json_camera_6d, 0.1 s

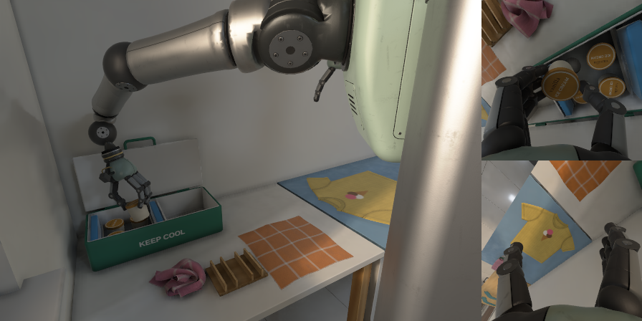R 328 -215 898, 4 94 34, -97 -4 22, 126, tips 0 -75 145, 23 74 147, 0 74 147, -23 74 147. L -337 133 854, 31 92 23, -94 27 19, 55, tips 0 36 145, 23 -30 146, 0 -37 147, -23 -31 146. Base. Camera 573, -3 -94 -34
{"right": {"position": [0.328, -0.215, 0.898], "rotation": [-0.221, 0.336, -0.916, -0.975, -0.040, 0.220], "gripper": 0.126, "thumb": [0.000, -0.075, 0.145], "index": [0.023, 0.074, 0.147], "middle": [0.000, 0.074, 0.147], "ring": [-0.023, 0.074, 0.147]}, "left": {"position": [-0.337, 0.133, 0.854], "rotation": [-0.117, 0.273, -0.955, -0.944, 0.269, 0.193], "gripper": 0.055, "thumb": [0.000, 0.036, 0.145], "index": [0.023, -0.030, 0.146], "middle": [0.000, -0.037, 0.147], "ring": [-0.023, -0.031, 0.146]}, "base": [0.000, 0.000, 0.000]}

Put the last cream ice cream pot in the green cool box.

{"right": {"position": [0.328, -0.214, 0.899], "rotation": [-0.221, 0.334, -0.916, -0.975, -0.040, 0.220], "gripper": 0.126, "thumb": [0.000, -0.075, 0.145], "index": [0.023, 0.074, 0.147], "middle": [0.000, 0.074, 0.147], "ring": [-0.023, 0.074, 0.147]}, "left": {"position": [-0.341, 0.133, 0.860], "rotation": [-0.131, 0.270, -0.954, -0.940, 0.273, 0.206], "gripper": 0.040, "thumb": [0.000, 0.026, 0.143], "index": [0.023, -0.027, 0.146], "middle": [0.000, -0.028, 0.146], "ring": [-0.023, -0.028, 0.145]}, "base": [0.000, 0.000, 0.000]}
